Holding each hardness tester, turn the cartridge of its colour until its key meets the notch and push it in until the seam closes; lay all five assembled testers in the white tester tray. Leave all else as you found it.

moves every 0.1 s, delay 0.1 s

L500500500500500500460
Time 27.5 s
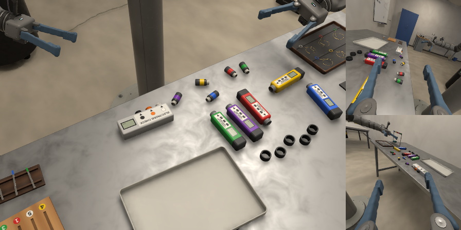C551 R416662448594529479491463408124e331640541 L573655458413513452450486586124e608635569

R503496497504503496500 L498500492500496503460
R507490492509507489500 L494501479500490507460
R512484486515513481500 L490501464500483511500
R515479481519517476500 L487502453500476514500
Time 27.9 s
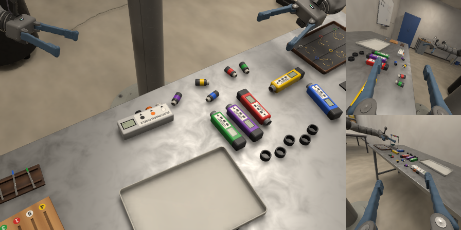C551 R419659445595520475480473406124e333644542 L571656451418508444444482580115e604641568

R519477477521520474500 L484503444500472514460
R522477474520522474500 L483505439499469514460
R525480471519523477500 L483505436499468511460
R526483471517523480500 L483507436500468508469
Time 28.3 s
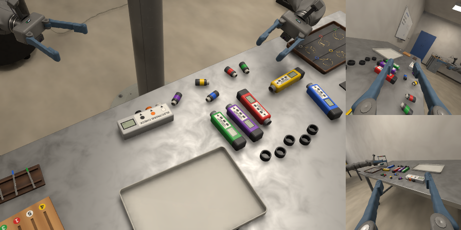C551 R425652438590503457457503410124e340652545 L566657433437497422426472561046e595653567

R526486472514522484500 L483506440501471505500
R525489474511520488500 L484507446502474503500
R522492479508516492500 L487505457502479501500
R518493485504511496500 L490504468502484499500
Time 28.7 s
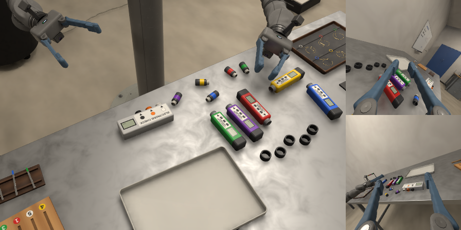C551 R435647427575496434437529428124e343655541 L559660411469495405411466531028e584663556

R515495490503507498500 L493503477502489498500
R512497490503506499500 L493504478502490498500
R509501487504507501500 L493506475503490498500
R513503483505508503500 L492508470506488497500
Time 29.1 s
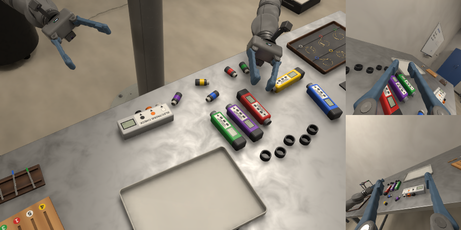C551 R440646423569496428433533434124e333640527 L557661403480497402407467519028e590657549

R520504480506509506500 L491510465508486496500
R526506477507509509500 L488513459512484494500
R532508475508508512500 L485515455515483493500
R537511472510506516500 L482516451519483492500
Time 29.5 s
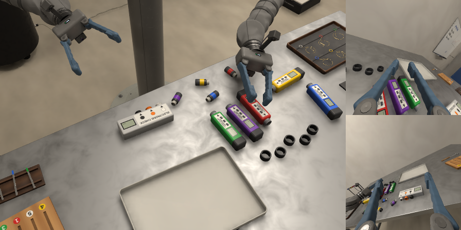C551 R449647415560508420422531445124e337632506 L552665388501509400404472497028e590650526

R540514471512504520500 L480518449522484492500
R543517471514501523500 L479518448526485493500
R544520472515498526500 L479519450528486495500
R543521473516495527500 L479518454529487497500
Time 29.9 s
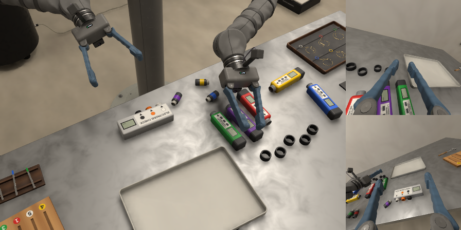C551 R464653404552534421415517451124e352626483 L546671369521535409405486472028e574646501

R539520476516494526500 L480517460529488498500
R532516481515494522500 L483514469525491499500
R524512487512495517500 L486510478519493501500
R515507492508496511500 L492507487512496501500
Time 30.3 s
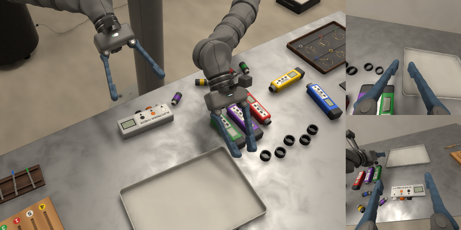C551 R476659396544559433416502447124e369613466 L540677357532560427409498459028e551635482

L495503494506498501500
R502502499
R501500500501500500500
hold
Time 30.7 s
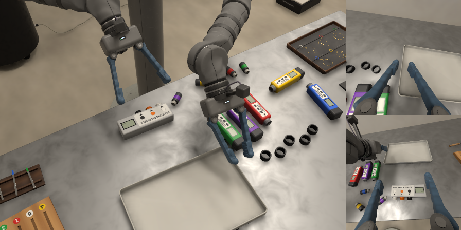C551 R478660395542564436417500445124e372610464 L539677355533564431410500457028e546632479

R500500500
hold
L501503501
L501506502
L502513501
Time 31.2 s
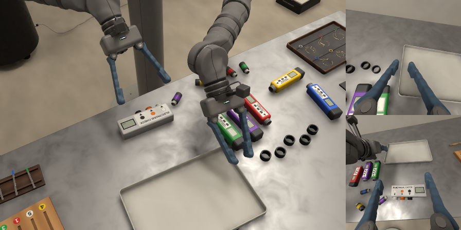C551 R478660395542564436416500445124e372610464 L539678355533564431410500457028e547632479

L502520499
L503524497
L503524496
L502520497
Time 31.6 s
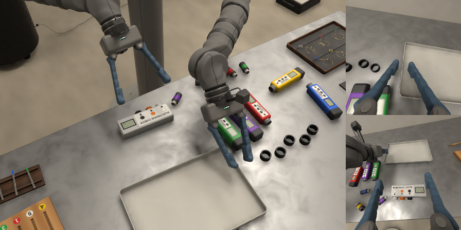C551 R478660395542564436416500445124e372610464 L540685355533564431410500457028e544633479

L501514498
L501508499
hold
hold
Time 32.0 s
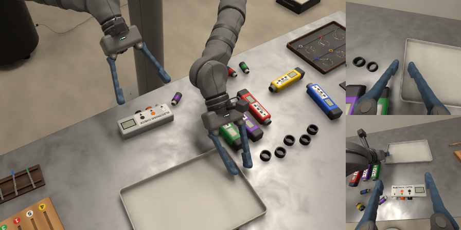C551 R478660395542564436416500445124e372610464 L540689354533564431410500457028e542633478

hold
L499500500500500500472
hold
hold
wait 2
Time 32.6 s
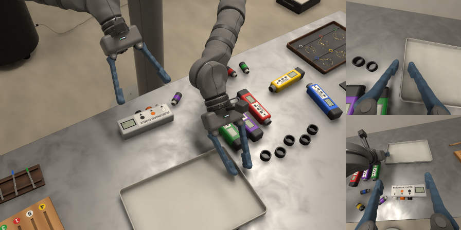C551 R478660395542564436416500445124e372610464 L540690354533564431410500457012e542633478

hold
hold
L497500504
L495500508
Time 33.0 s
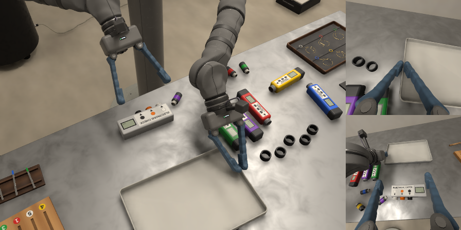C551 R478660395542564436416500445124e372610464 L540690354533564431410500457002e542633478

L492500512
L492500514501501500500
L491500515
L490500516
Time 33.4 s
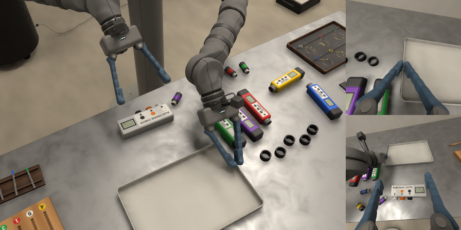C551 R478660395542564436416500445124e372610464 L537690359533564431410500457002e546637482

L490500515500501500500
L490500515
L490500515500502500500
L490500515
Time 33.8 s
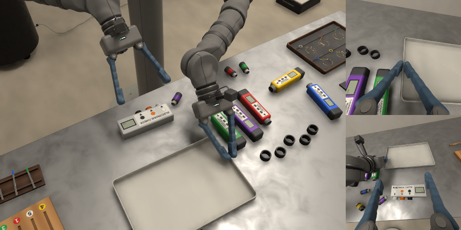C551 R478660395542564436416500445124e372610464 L533690365532564430409500458002e549641485

L490500515
L490500515
L490500515500501499500
L490500515
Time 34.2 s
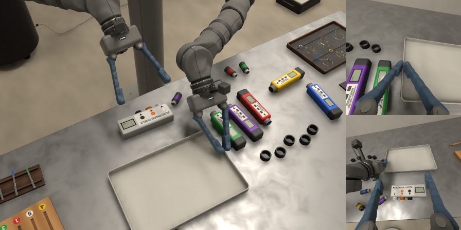C551 R478660395542564436416500445124e372610464 L530690370531564430409500459002e551645488

L490500515
L491500514500501500500
L492500512
L494500510
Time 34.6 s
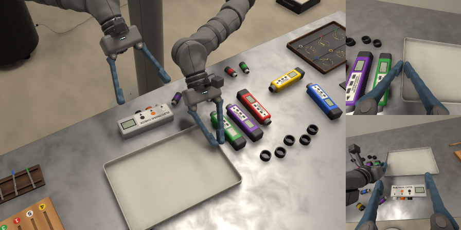C551 R478660395542564436416500445124e372610464 L527690375531564429408500460002e552648491

L496500506501501500500
hold
hold
R500500500500500500460 L500500500500501500522
R500500500500500500460
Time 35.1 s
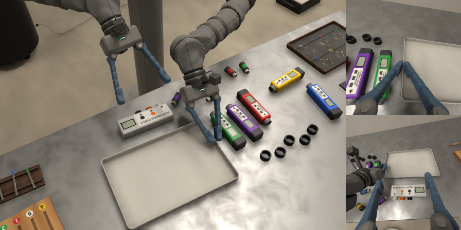C551 R478660395542564436416500445124e372610464 L526690377530564430408500460002e553649492

R500500500500500500460
hold
R500500500500500500460
R500500500500500500462
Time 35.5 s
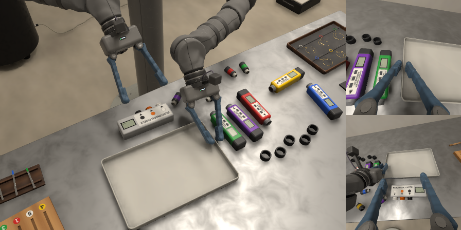C551 R478660395542564436416500445084e372610464 L526690377530564429408500461028e553649492

hold
hold
hold
hold
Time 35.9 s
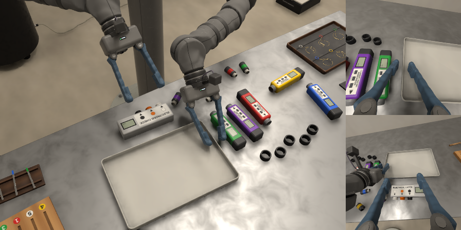C551 R478660395542564436416500445058e372610464 L526690377530564429408500461028e553649492

hold
L500492500
L500479500
R505502500 L502469506
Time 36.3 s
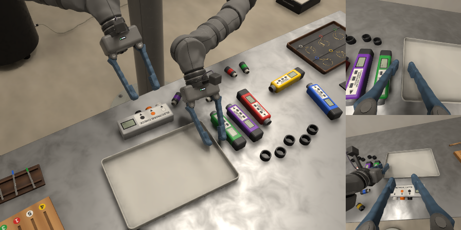C551 R478660395542564436416500445049e372610464 L526688377530564429408500461028e553648492

R511504500 L507466515
R523508500 L514473531
R533511500500501500500 L521484547501501500500
R543514501 L527494560501502500500
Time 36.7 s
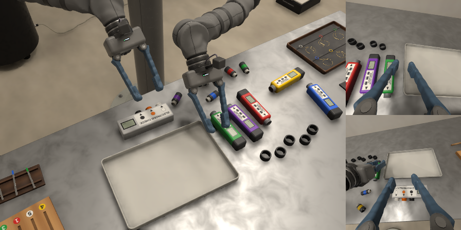C551 R482661395542564436416500445049e375611463 L528678382529564429408500461028e558649494

R547516501500502500500 L531500568500502500500
R549517501 L532502571500502499500
R550517501 L532503572500502499500
R550517501499502500500 L533503571501502500500
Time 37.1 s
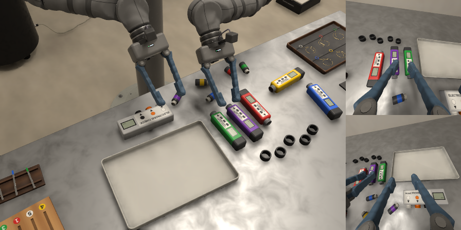C551 R500668395541565436416500447049e395617459 L539677407527564428407500464028e579655517

R550517501 L532503572501502500500
R549517501 L532503571501502500500
R548516500500501500500 L531503570501502500500
R542514501500501500500 L528502562501502500500
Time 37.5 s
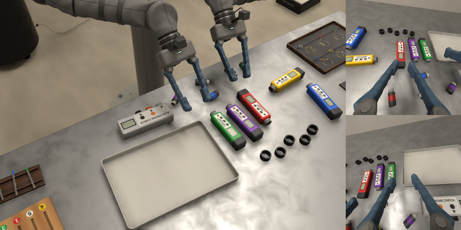C551 R518674395540564435415500448049e414621460 L551678433525564427406500467028e597648539

R535512501 L522502550
R522508500 L514502533
R511504500 L507502517
hold
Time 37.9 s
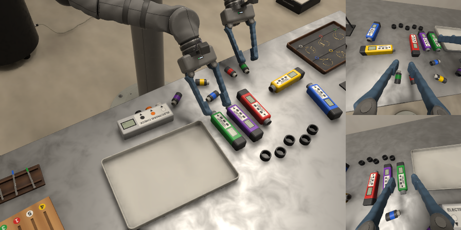C551 R529678396539564434414500449049e424623462 L558678449524564427405500468028e606638551

L500500501500500500500
hold
hold
R500502499 L500502501500500500516
R501510498 L499511507
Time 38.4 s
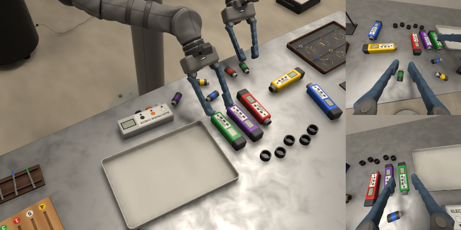C551 R529678396539564434414500449049e425623462 L558678450524564427405500468028e606638551

R503520496 L497521513
R503527495 L497528514
R504529494 L498528511
R502523495 L499523506
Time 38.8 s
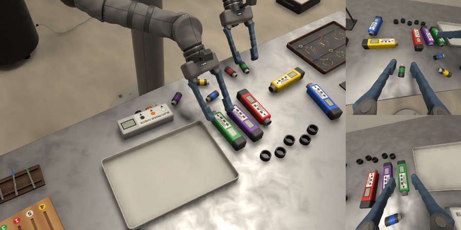C551 R530685394539564434414500449049e428626464 L557685454524564427405500468044e606640555

R502516497 L500516502
L500508500
hold
L500501500
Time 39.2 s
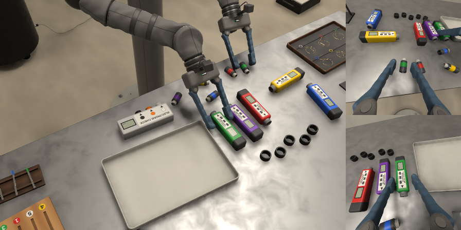C551 R531690393539564434414500449049e430628465 L557690454524564427405500468044e605641555

R500500500
hold
R500500500500501500460 L500500500500500500460
R500500500500501500460 L500500500500500500460
R500500500500500500460 L500500500500500500460
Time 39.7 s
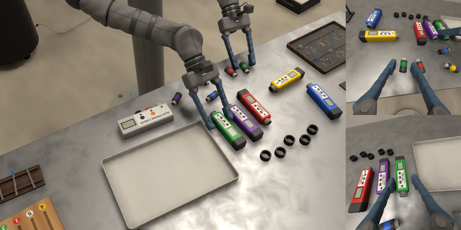C551 R531690393539564434414500449047e430628465 L557691454524564427405500468044e605641555

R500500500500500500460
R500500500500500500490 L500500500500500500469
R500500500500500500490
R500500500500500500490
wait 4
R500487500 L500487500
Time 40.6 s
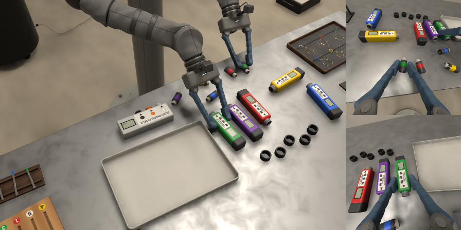C551 R531690393539564434414500449034e430628465 L557691454524564427405500468020e605641555

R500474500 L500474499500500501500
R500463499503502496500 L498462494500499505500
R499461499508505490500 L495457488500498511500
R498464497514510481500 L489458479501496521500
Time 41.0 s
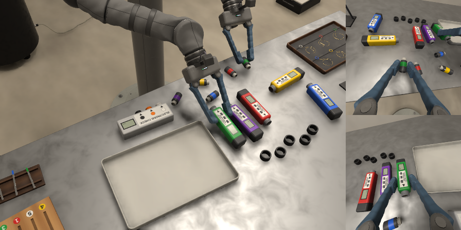C551 R531681393540564435413504450035e427624463 L557682453522565427405496468021e607637553

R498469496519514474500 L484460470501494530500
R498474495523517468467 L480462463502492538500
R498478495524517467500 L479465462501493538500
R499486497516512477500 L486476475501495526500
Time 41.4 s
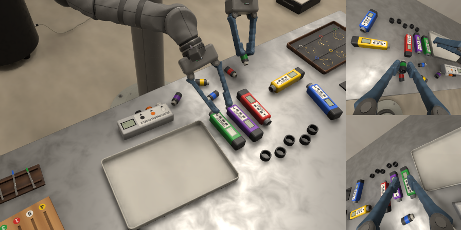C551 R530671392548565441412535467024e422624462 L552669444506570429413469461020e609634548

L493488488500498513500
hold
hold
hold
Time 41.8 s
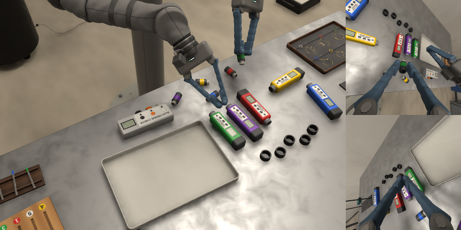C551 R530668391555563445419556483000e418626462 L549663438492571430425450458020e609632545

R500506503493495509540 L500500500
R499513507487489518540
R499519510480484527540
R499522511477482531540
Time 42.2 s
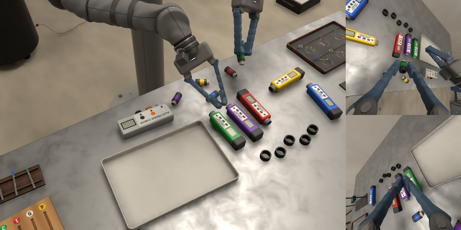C551 R530670393551564443414543471013e420625462 L549663438492571430425450458020e609632545

R499520509479484529523
R499515507483487523500
R499509504490492514500
hold
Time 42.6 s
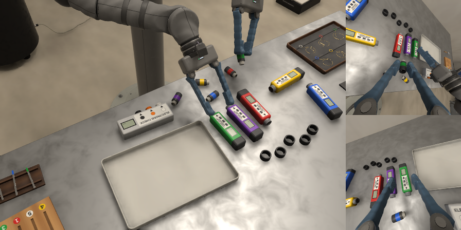C551 R530677396542564436414504449049e423623462 L549663438492571430424450458020e609632545

hold
hold
R502510499
R503521497
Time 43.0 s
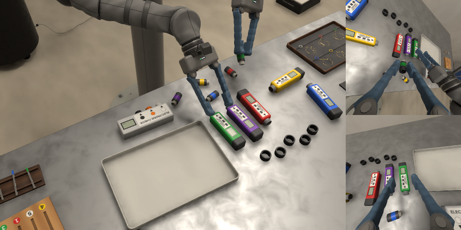C551 R529677396541564435415500447049e424623462 L549663438492571430424450458020e609632545

R504529495
R504529495
R503523496
R502516497
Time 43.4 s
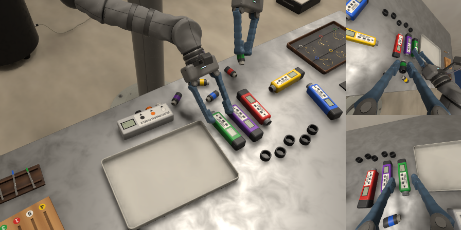C551 R531686394541564435415501447049e427626464 L549663438493571430424450458020e609633545

R501508499
hold
hold
hold
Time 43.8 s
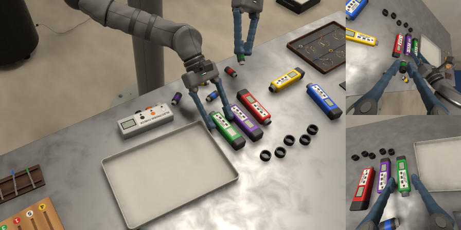C551 R531690394541564435415501447049e429628465 L549663438492571430424450458020e609632545

R500500500500500501460
R500500500500500501460
R500500500500500500460
R500500500500500500460
R500500500500500500466
hold
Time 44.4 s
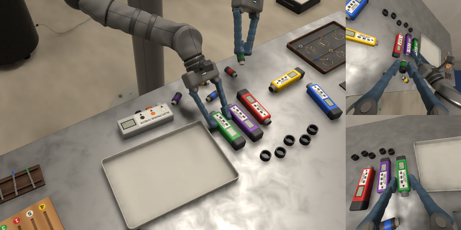C551 R531690394540564435415500447034e429628465 L549663438492571430424450458020e609632545

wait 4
R500487500
R499473499501501499500 L499499499500499501500
R498459497503504495500 L496494495500497506500
R496455495508508490500 L492487488500494512500
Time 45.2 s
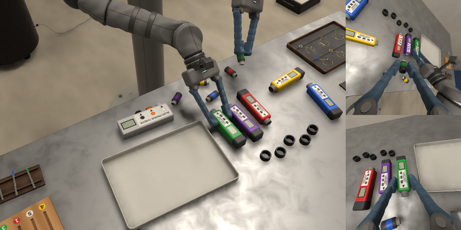C551 R531686394540564435415500448034e428626464 L549663438492571430425450458020e609633545

R494452491514515481500 L485477478499490521500
R491453487520521473500 L478467469499486529500
R489454484524525467500 L473460462498482536500
R488455483526528465500 L472456459498480539500e473524466
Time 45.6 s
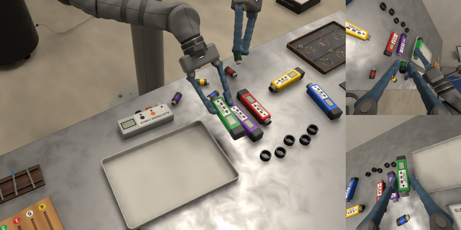C551 R529668390544566439410531468034e421621461 L543654429483567427448431449020e604637536

R488456483527528464500 L471455458498480541500e468526465
R488456482527529464500 L471454458498480541500e464526464
R488456482527528464500 L472455458498480541500e460525463
R488457483526528465500 L473457459498480539500e456524463
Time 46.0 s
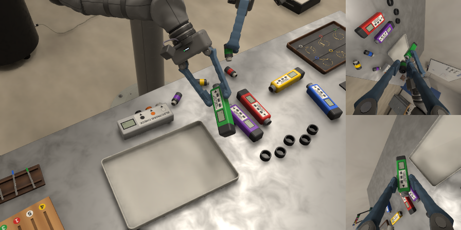C551 R524652384553564444431570515034e417621460 L532638414471554421501418443020e592646523

R489461488522524470500 L477464463498483534500
R491468493517519476500 L481473468498486527500
R495477499510512485500 L488485477498491517500
R498486502505506492500 L494494485
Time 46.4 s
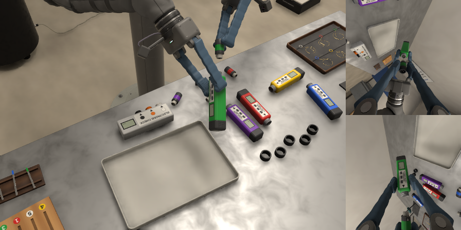C551 R521639380559559445467580550034e415622460 L524626402469541414544426449020e579652512

R500493503 L498500493499498503500
hold
hold
R500500500500500500500
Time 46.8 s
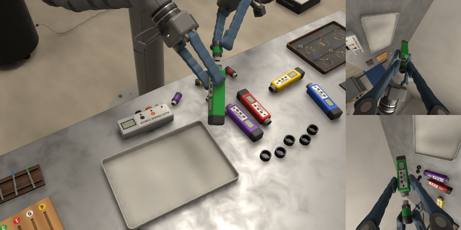C551 R520636381559558444472580554034e414622460 L523625399469538413549428451020e577653512

hold
L500500499
L500502497501498503500
L500503496501496507500
L500504496
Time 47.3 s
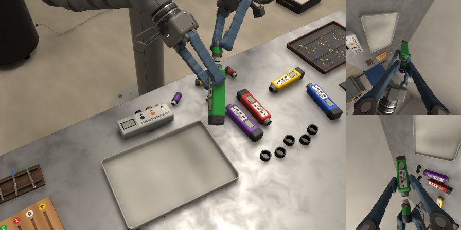C551 R520636381559558444472580554034e414622460 L523626398470538413552430452020e576654512

L500503496
L500503495
L500503495
L500503494
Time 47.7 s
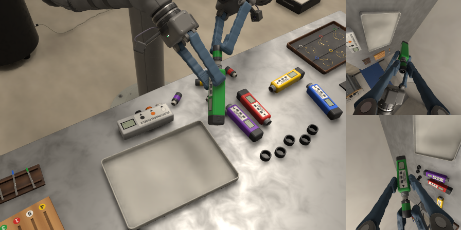C551 R520636381559558444472580554034e414622460 L524627397470537412555431452020e575654512

L500504494
hold
hold
L501502497500499500500
